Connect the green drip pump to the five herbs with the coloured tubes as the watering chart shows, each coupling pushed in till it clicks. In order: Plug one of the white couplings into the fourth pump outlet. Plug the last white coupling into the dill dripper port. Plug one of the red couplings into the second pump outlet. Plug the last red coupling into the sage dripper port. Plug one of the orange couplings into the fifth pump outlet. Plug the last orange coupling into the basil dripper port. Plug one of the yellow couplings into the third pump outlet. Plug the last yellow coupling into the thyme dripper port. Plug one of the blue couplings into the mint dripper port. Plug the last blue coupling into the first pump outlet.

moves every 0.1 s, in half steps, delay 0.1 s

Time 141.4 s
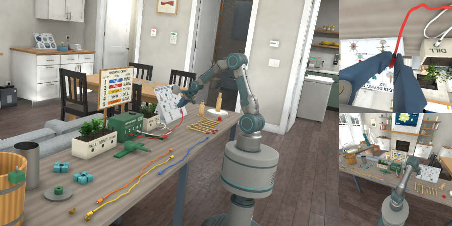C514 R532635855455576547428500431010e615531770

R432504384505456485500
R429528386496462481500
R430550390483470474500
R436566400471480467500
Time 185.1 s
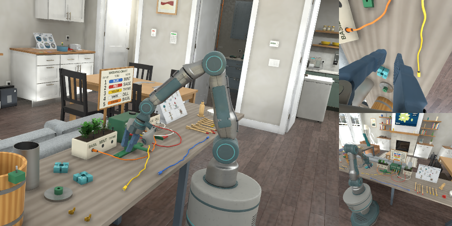C514 R460650625479598501579517441024e548526615

R508542389485460449500
R510546390482460451500
R511554394485462456500
R514562403490466461500
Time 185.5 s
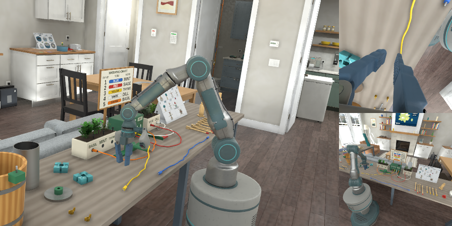C514 R462658605510599491592488463024e528534611

R515562425494474472500
R514554454496484483500
R511532480495492493500
hold
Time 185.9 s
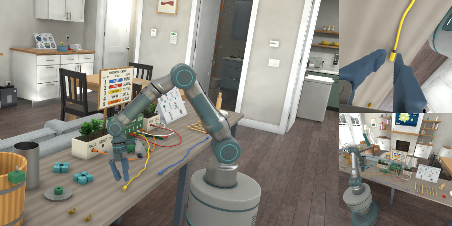C514 R464670594525596491593473476024e516542605

R502498498
hold
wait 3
R501498504
hold
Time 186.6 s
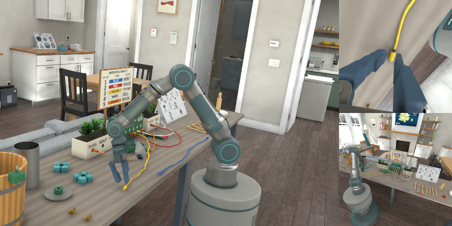C514 R464670594525596491593473476024e516542605

hold
hold
R507510497500500500493
R512522494
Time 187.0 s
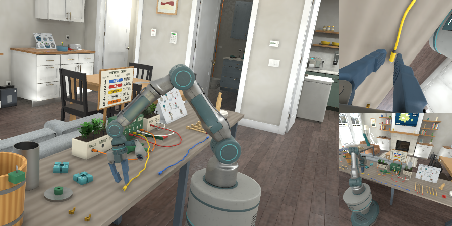C514 R464672594525596491593473476021e516543605

R513528495
R511524496
R509520498
R506514499
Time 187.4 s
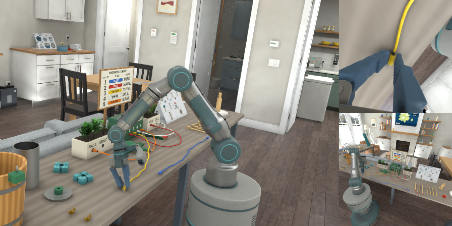C514 R466676593525596491593473476017e514545605

R504510501
R504506501
hold
hold
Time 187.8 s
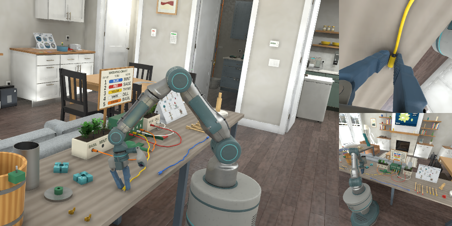C514 R466678593525596491593473476017e513545605

hold
hold
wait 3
R504502501500500500483
hold
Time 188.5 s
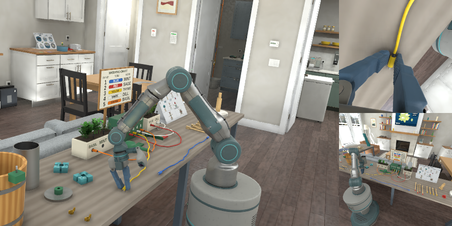C514 R466678593525596491593473476017e513545605

hold
hold
R502498500
R501480504500502500500
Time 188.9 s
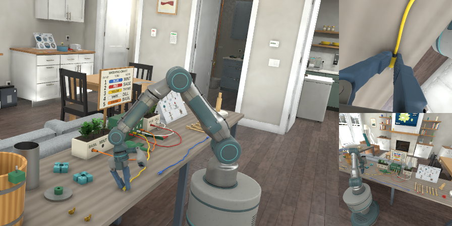C514 R466678593525596491593473476010e513545604

R497456512499504504500
R485428531500516516500
R473412549504528530500
R465412564508540539500
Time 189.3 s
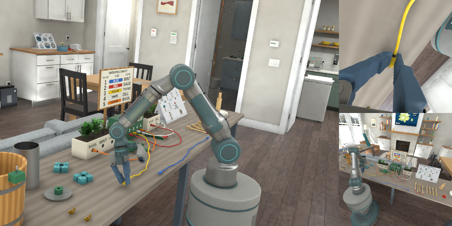C514 R464668597517598489593480469010e523537608

R462424567510546545500
R462434567510550549500
R464438568506554548500
R466442568500556547500
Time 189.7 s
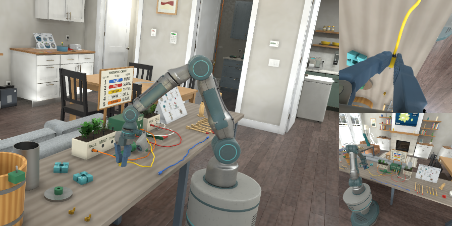C514 R456653611483598496578511439010e542528612

R466446570494558546500
R465450572488560543500
R467452577485560540500
R466454587482560535500
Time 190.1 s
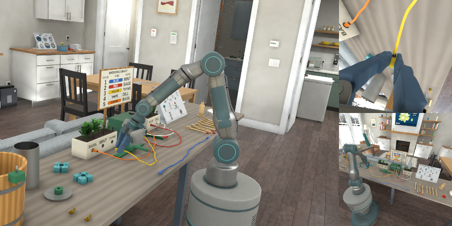C514 R449642626453588504540525412010e552524615

R467456595479560530500
R466462605478558524500
R468470614480556518500
R472482625481554512500
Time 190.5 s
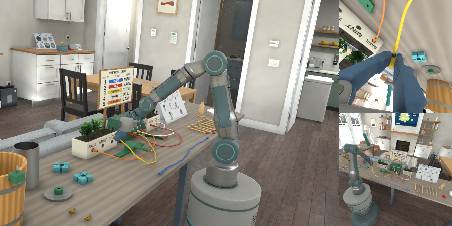C514 R441634646441579514495514401010e552525619

R475496632482550508500
R482512635482544496500
R488526635483536484500
R496542628480522469500
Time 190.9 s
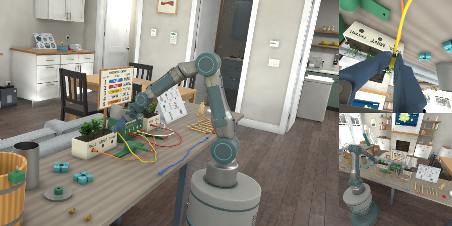C514 R437634672446581522462500407010e541529628

R503556617476508460500
R510570603466496460500
R511578587456492468500
R513586571452492475500
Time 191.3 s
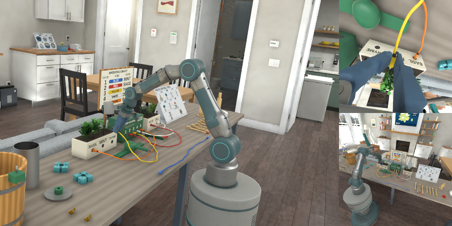C514 R437647696470595505457491410010e525545649

R512592558457494480500
R510584537472496488500
R507566516487498493500
R504534501497500497500
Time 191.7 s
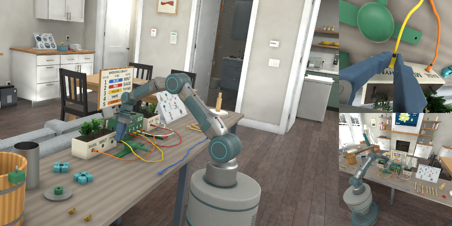C514 R439665707483596478459473413010e515564665

R502512498
hold
R500498498
hold
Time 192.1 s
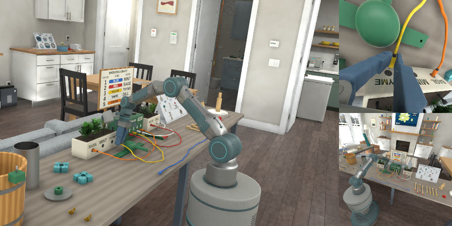C514 R439668707483596477458472413010e515565665

hold
R501496496
hold
R501496496
R501498496
hold
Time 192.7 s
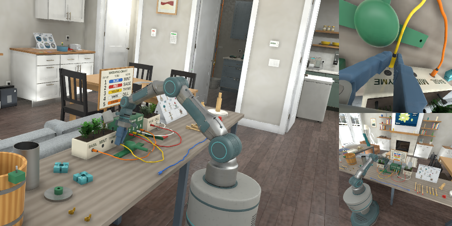C514 R439668707483596477458472413010e515565665

hold
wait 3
R495498503500502500500
R490500506500504500500
R488500508
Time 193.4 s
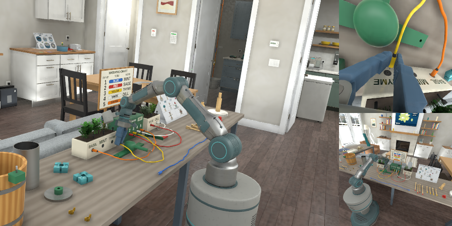C514 R438668707483596477457472414010e514566666

R488498506
R489496504500500500500
R489496504
R488496506
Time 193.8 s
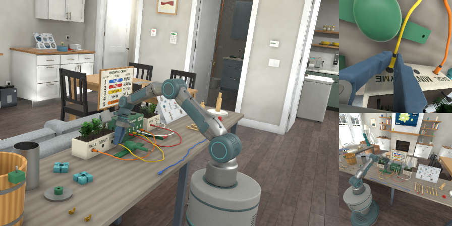C514 R436668709484596477457472414010e512568667

R486496507
R484496509
R482496508
R484496509
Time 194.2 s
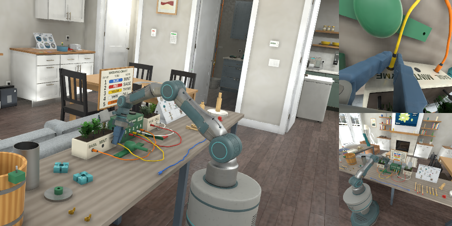C514 R434668709484596477457472414010e511571668

R491496504
R498498502
R505498497
hold
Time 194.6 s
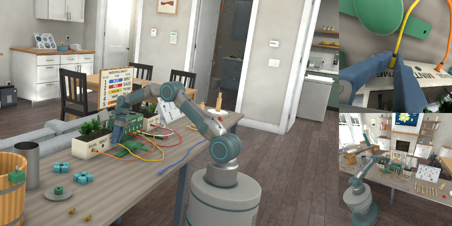C514 R434668710484596477457472414010e511571667

hold
hold
R505498497500500500514
hold
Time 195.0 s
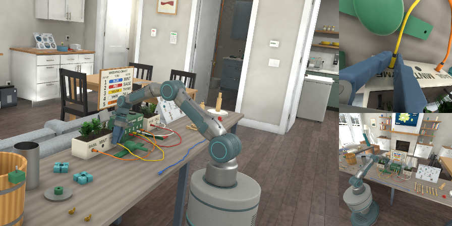C514 R434668710483596477457472414010e512570667

hold
hold
hold
hold
R507486497
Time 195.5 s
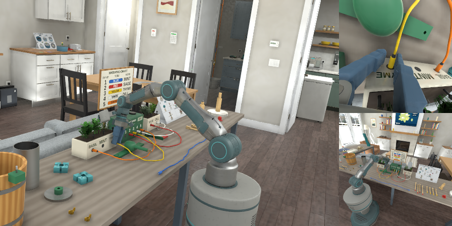C514 R434668709483596477457472414024e512570667

R515466495502498500500
R523440487511494505500
R530420474526490512500
R535414463544486516500
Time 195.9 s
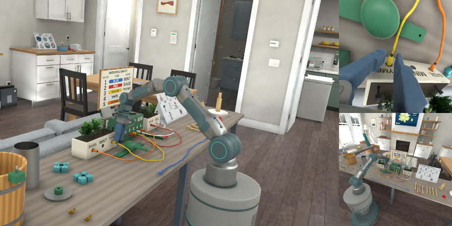C514 R439656706479597489463481409024e518557661

R539422455555484518500
R540434449559478521500
R543444444556472525500
R551454436550466523500
